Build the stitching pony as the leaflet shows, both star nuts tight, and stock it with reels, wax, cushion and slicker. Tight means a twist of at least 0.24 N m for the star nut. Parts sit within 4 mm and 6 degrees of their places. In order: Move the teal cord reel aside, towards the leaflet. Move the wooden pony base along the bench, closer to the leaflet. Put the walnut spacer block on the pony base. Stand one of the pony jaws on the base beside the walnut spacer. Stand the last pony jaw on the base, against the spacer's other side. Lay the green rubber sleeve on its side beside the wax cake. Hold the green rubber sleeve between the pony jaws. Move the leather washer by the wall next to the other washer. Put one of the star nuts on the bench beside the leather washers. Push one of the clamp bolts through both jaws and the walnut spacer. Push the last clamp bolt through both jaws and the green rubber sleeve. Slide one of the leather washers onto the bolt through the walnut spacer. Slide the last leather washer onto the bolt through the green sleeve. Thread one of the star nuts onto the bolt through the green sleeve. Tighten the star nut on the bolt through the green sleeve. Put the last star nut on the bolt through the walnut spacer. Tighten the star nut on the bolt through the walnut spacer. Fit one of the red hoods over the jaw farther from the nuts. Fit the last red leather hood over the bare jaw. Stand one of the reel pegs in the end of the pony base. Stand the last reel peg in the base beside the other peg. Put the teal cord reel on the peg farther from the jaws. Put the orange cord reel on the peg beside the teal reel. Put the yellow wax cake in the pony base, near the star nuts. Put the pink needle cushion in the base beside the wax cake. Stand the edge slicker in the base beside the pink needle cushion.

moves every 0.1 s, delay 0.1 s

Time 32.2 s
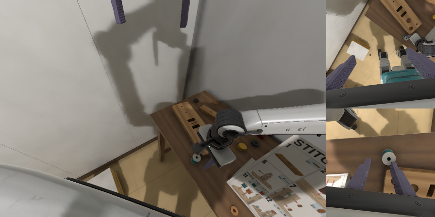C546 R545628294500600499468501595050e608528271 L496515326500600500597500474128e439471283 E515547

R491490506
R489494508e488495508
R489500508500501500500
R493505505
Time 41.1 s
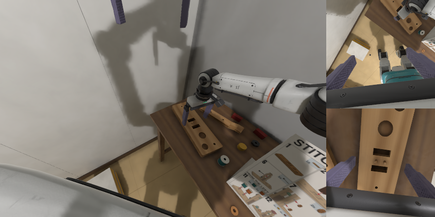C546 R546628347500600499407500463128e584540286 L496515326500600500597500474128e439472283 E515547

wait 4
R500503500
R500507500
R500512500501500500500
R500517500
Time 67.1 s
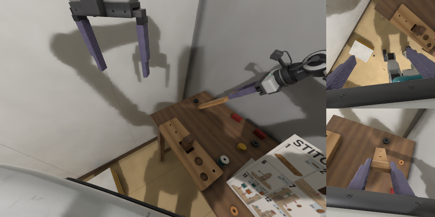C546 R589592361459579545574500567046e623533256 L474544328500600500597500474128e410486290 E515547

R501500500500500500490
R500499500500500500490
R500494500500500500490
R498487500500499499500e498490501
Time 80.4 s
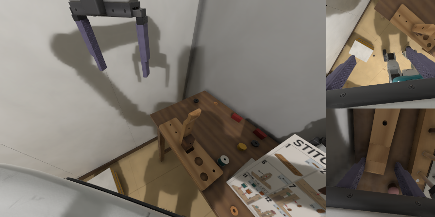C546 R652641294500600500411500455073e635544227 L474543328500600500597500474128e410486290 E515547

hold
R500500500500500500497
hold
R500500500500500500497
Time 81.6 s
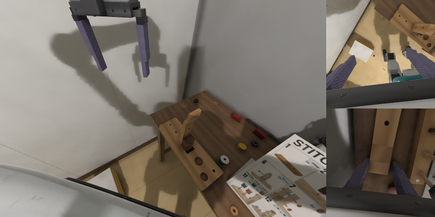C546 R652641294500600500411500455055e635544227 L474543328500600500597500474128e410486290 E515547

hold
R500500500500500500497
hold
R500500500500500500497
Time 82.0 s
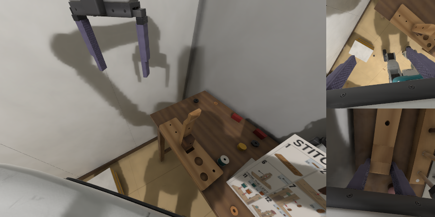C546 R652641294500600500411500455049e635544227 L474543328500600500597500474128e410486290 E515547

hold
R500500500500500500497
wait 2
R500500500500500500496
R500496499499500499508
R499490497497500498500
R499479494493500497500
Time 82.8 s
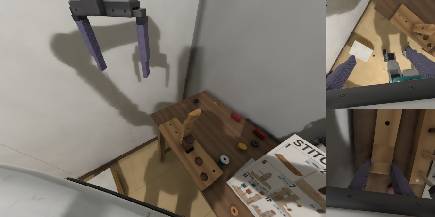C546 R652640294501600500411500455046e635544227 L474543328500600500597500474128e409486290 E515547

R499470491490500495500
R500464489489500494500e500486506
R502463487488500494500e498486508
R504463486488500494500e498488508
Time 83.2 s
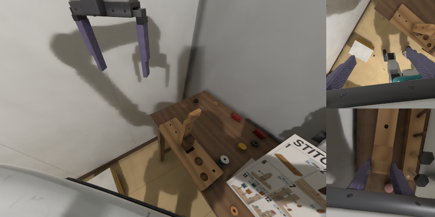C546 R652628291507599488411501454046e635539228 L474543328500600500597500474128e410486290 E515547

R505465484488500494500e498488508
R507466482488500495500
R508466480487500495500
R509467478487500494500
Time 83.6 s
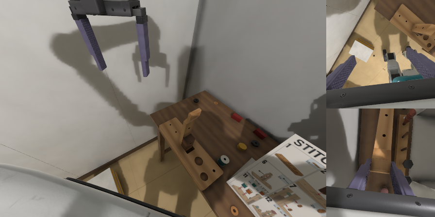C546 R654612284515594471411501454046e635534230 L474543328500600500597500474128e410486290 E515547

R510468476487500493500
R511471475488500493500
R512473474488500494500
R510478478489500495500
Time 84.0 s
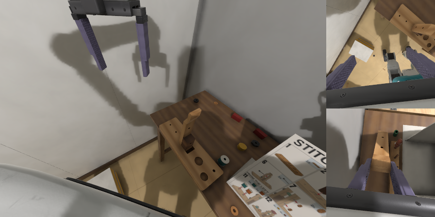C546 R659598273524586455411501454046e635531230 L474543328500600500597500474128e410486290 E515547

R507485485493500497500
R503492491496500498500
hold
hold
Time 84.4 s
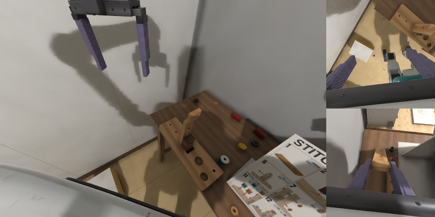C546 R662591266528579446411500454046e635529228 L474543328500600500597500474128e410486290 E515547

hold
R500500500499500500490
R500499500
R500494500e499493500
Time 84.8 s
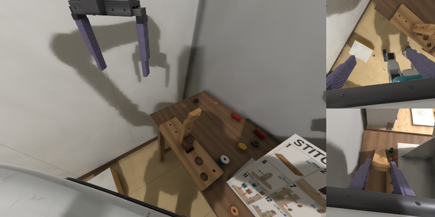C546 R662591266528579445411500454046e635529229 L474543328500600500597500474128e410486290 E515547

R499486502500499500500e498486501
R494474509500495503500e495477505
R489464518499490506500e491470511
R483459530498483511500e486468519
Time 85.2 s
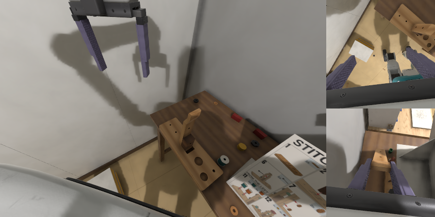C546 R660583269529580447414497449046e634524230 L474543328500600500597500474128e409486290 E515547

R478459539498477514500e482469526
R475460543498474516500e479471528
R472462543497473516500e476473529
R467468542497471516500e475477527
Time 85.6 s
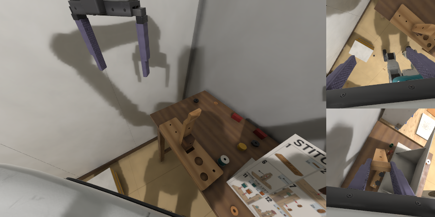C546 R650565286527585454439478423046e626510240 L474543328500600500597500474128e410486290 E515547

R461474540497468515500e476482524
R455482537498466514500e480487519
R450489533498466514500e483491516
R447497530498466513500e485494514
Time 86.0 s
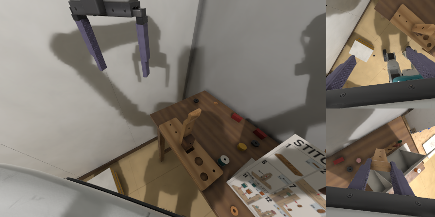C546 R632555303527589465489466406046e616502251 L474543328500600500597500474128e410486290 E515547

R444503527498466512500
R442506526498465512500
R441506526499465512500
R441506525499466512500
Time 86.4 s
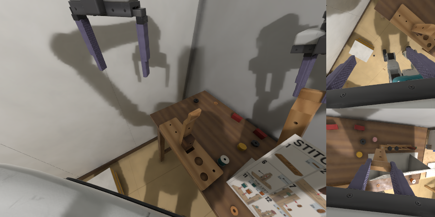C546 R607557315526594477545467417046e610500258 L474543328500600500597500474128e410486290 E515547

R441506524498466512500e482502517
R441507520499465511500e482501516
R440507513499465510500e485502513
R441507502500465509500e491502508
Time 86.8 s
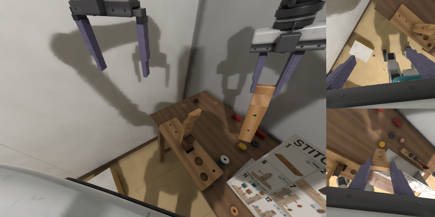C546 R580560324519597488586477454046e602501265 L474543328500600500597500474128e410486290 E515547

R442508492500464508500e495501504
R445509479501465506500
R448509469501467505500
R451509463501469504500
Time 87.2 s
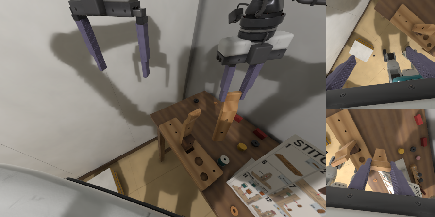C546 R555564319513599498599487505046e599502268 L474543328500600500597500474128e410486290 E515547

R454509463502471503500e499498499
R458511470502474503500e494498503
R463513481501479502500e490501508
R475512495500489501500
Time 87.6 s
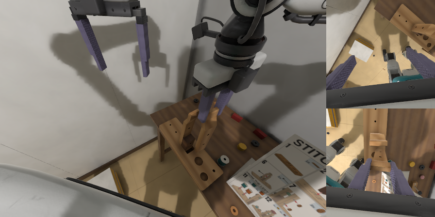C546 R535568305508600506588490546046e598501268 L474543328500600500597500474128e410486290 E515547

R488508505499497501500
R497503506
R500501502
R501500500501500500500
